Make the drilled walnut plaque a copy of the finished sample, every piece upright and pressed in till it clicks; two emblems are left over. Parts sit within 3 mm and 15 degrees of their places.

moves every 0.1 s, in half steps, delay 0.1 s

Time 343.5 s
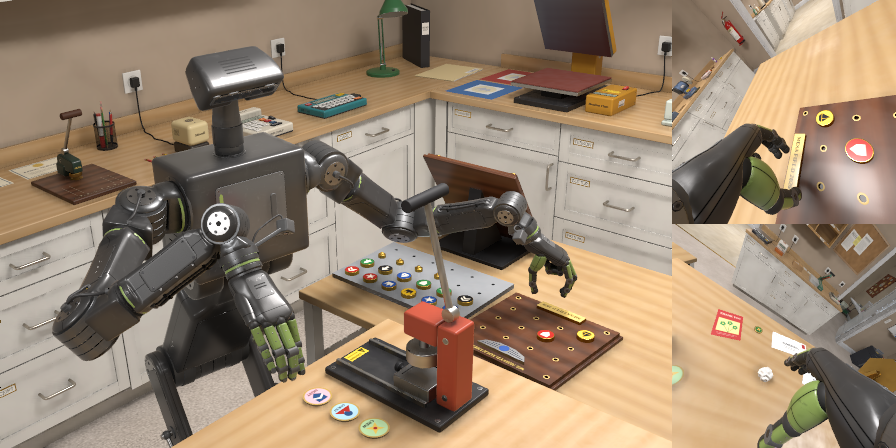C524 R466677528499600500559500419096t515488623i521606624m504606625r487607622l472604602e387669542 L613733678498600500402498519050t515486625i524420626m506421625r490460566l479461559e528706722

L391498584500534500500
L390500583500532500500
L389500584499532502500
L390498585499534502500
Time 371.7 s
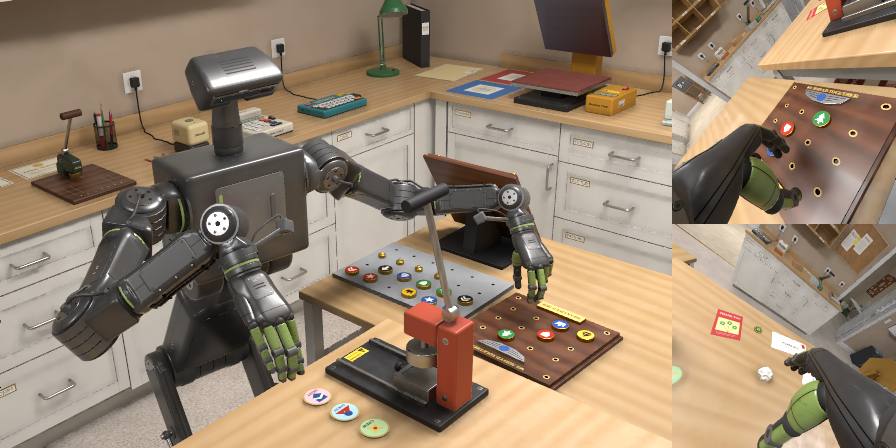C524 R466677527499600500559500419096t515488623i521606624m504606625r487607622l472604602e387669542 L599734679499600503468497595051t515486625i524420626m506420625r490460566l479460559e528696732

L395500574500498500500
L395502574497498501500
L396504570
L404506565
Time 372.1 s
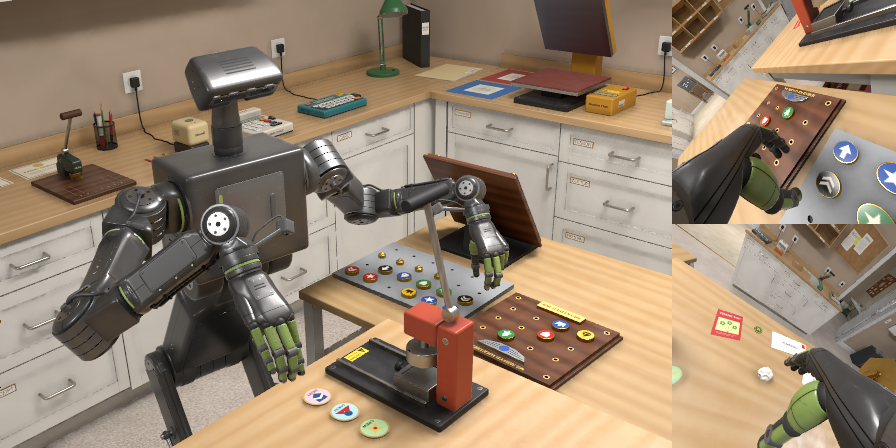C524 R466677527499600500559500419096t515488623i521606624m504606625r487607622l472604602e387669542 L579733693500600502466498594051t515486625i524420626m506420625r490460566l479460559e503702742

L421510555
L441516540500498500500
L465520522
L487518507499500502500
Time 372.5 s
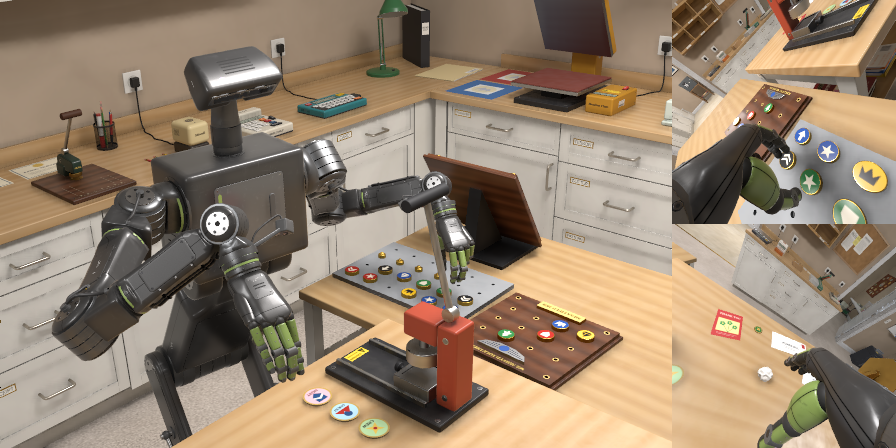C524 R466677528499600500559500419096t515488623i521606624m504606625r487607622l472604602e387669542 L559736707500600501465499594051t515486625i524420626m506420625r490460566l479460559e483703745

L497510501
hold
hold
hold
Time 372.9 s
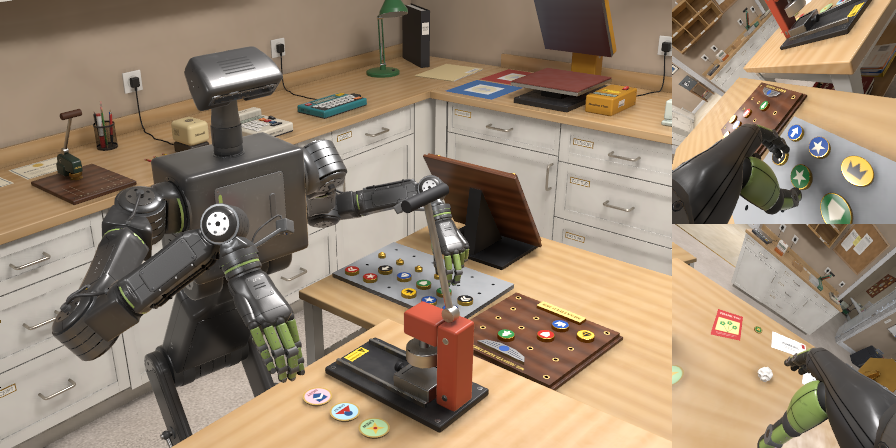C524 R466677527499600500559500419096t515488623i521606624m504606625r487607622l472604602e387669542 L558738708500600500465499594051t515486625i524420626m506420625r490460566l479460559e481704744

hold
hold
L501500498
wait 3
L500510500
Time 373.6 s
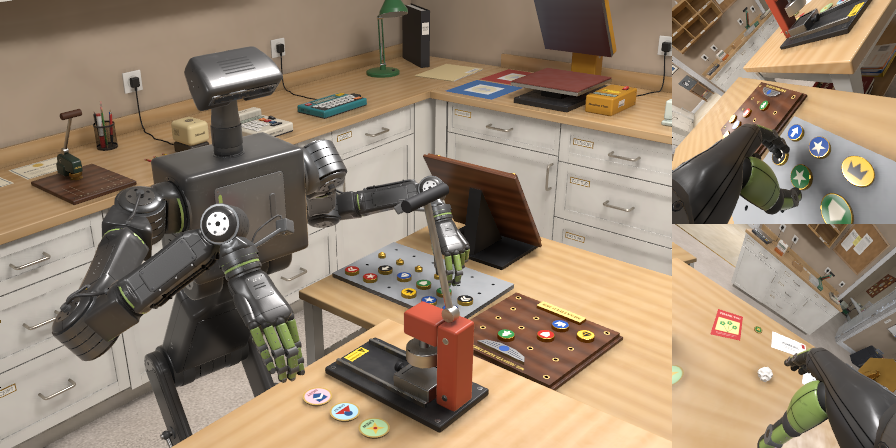C524 R466677527499600500559500419096t515488623i521606624m504606625r487607622l472604602e387669542 L558739708500600501465499594051t515486625i524420626m506420625r490460566l479460559e481704744

L499520502
L499530502
L499534502
L499530502
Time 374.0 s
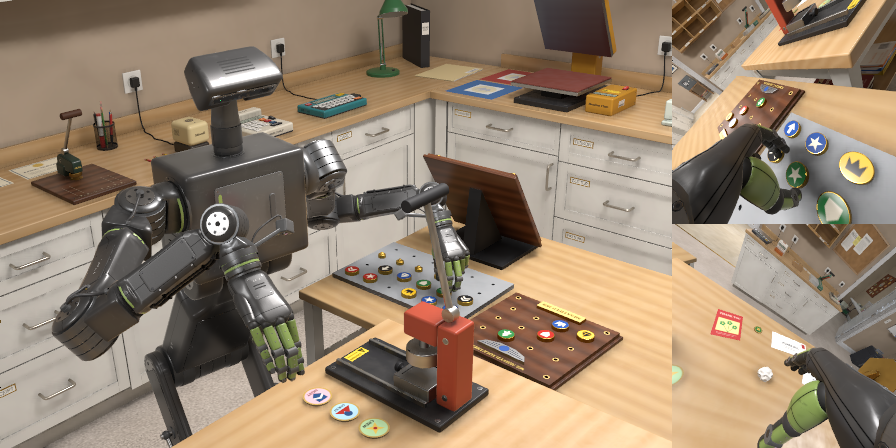C524 R466677527499600500559500419096t515488623i521606624m504606625r487607622l472604602e387669542 L558744708500600500465499594051t515486625i524420626m506420625r490460566l479460559e481705743

L500524500
L500516500
L498510499
hold
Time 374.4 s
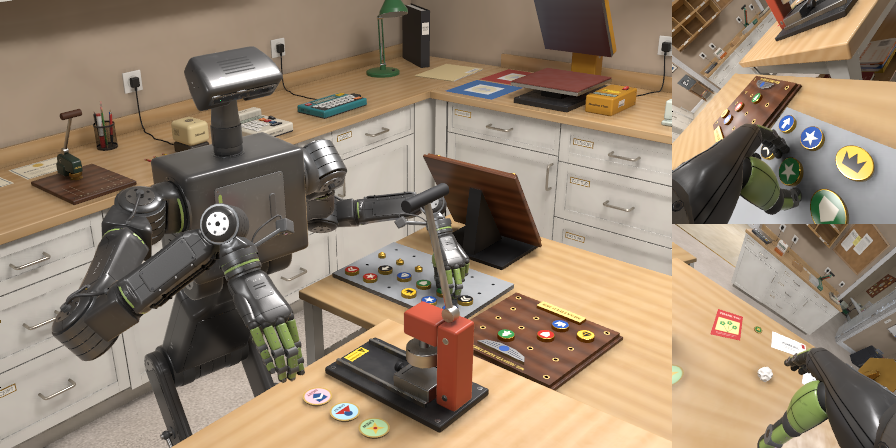C524 R466677527499600500559500419096t515488623i521606624m504606625r487607622l472604602e387669542 L558748708500600500465500594051t515487625i524420626m506420625r490460566l479460559e480707742

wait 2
Lt500488500i500512500m500512500
hold
Li500513500m500512500
Lt501489499i500508499
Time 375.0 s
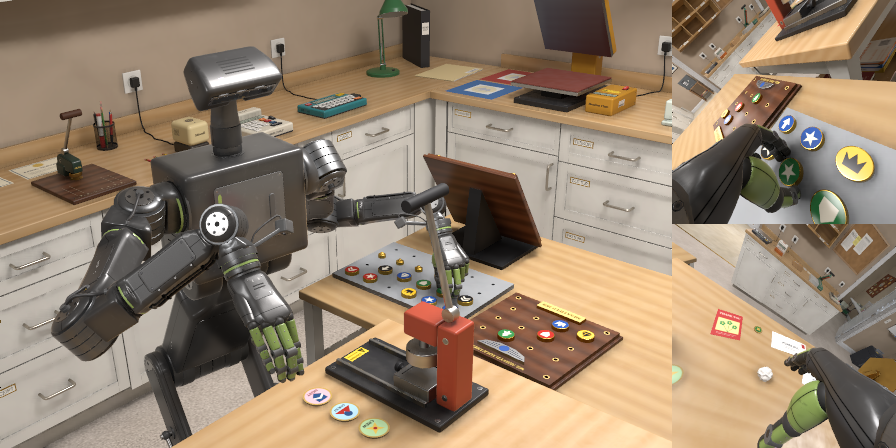C524 R465677527500600500559500419096t515488623i521606624m504606625r487607622l472604602e387669542 L558748708500600501465499594039t514482625i524428626m506429625r490460566l479460559e480707742

Lt501495499i500503499m500501499
Lt501490498i499505498m500503498r500500498l500500499
Lt502485497i499507498m500506498r500500497l500500497
L500506500t502484497m500506498
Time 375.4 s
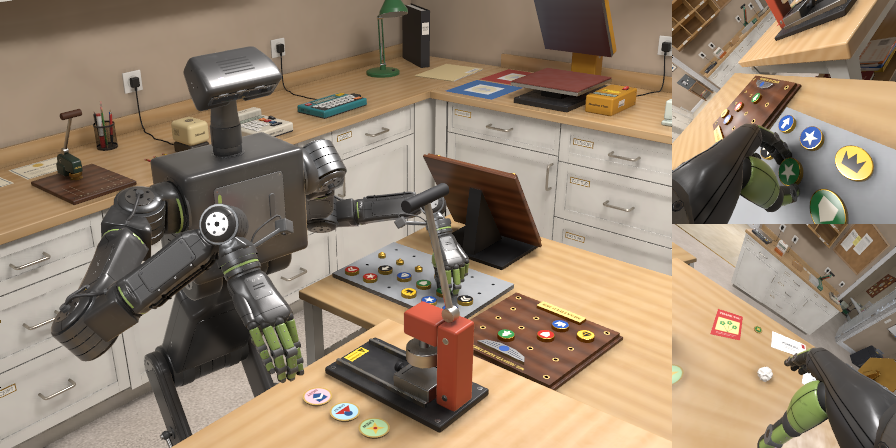C524 R465677527500600500559500419096t515488623i521606624m504606625r487607622l472604602e387669542 L558748708500600501465499594034t514481625i524432625m506432625r490460565l479460559e480707742

Lt502483496i499508498m500506498r500500497l501500498
L498504499r500500497l501499498
L498494499t501484497m499506498l501499498
L498480499r500500497l500500498
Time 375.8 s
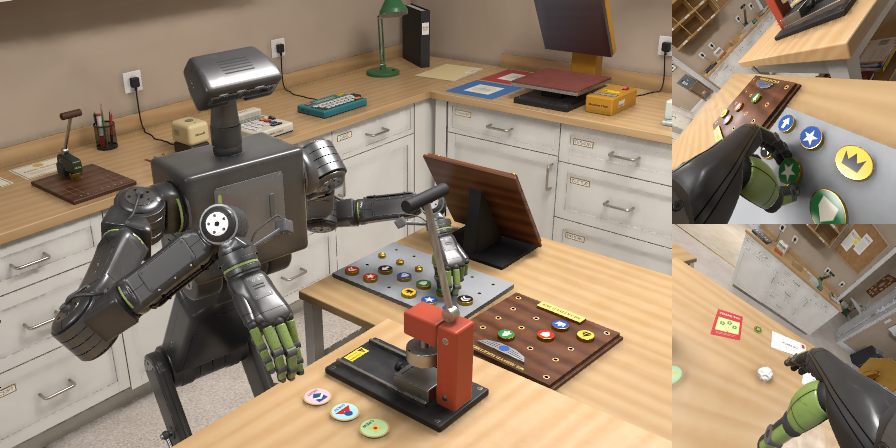C524 R465677527500600500559500419096t515488623i521606624m504606625r487607622l472604602e387669542 L558748708500600501465499594032t515480624i524432625m507433625r490460561l479460555e480707742

L500464500t501484497l500500498
L503452495r500499497l500500498
L518446476500502500500
L536446452500504500500l500499498
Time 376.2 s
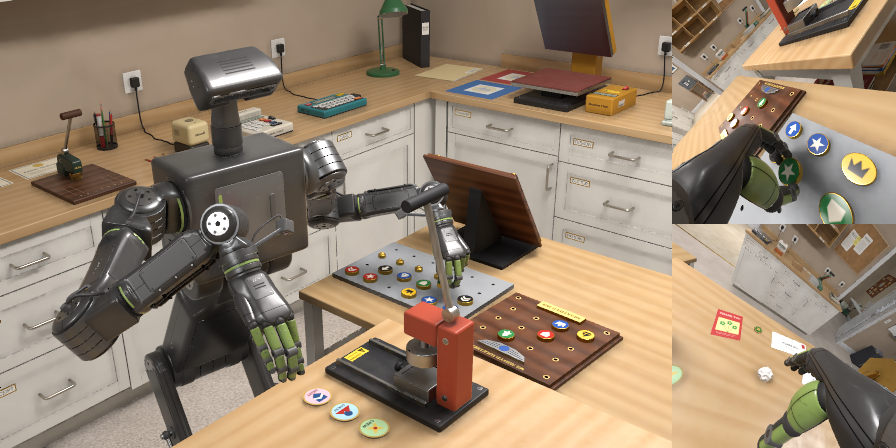C524 R466677527499600500559500419096t515488623i521606624m504606625r487607622l472604602e387669542 L559742708500600501465499594032t514480624i524432625m506433625r491460558l479460553e481705743

L559460428500504500500
L574478409500504500500r499499499
L577490403500504500500
L571496409
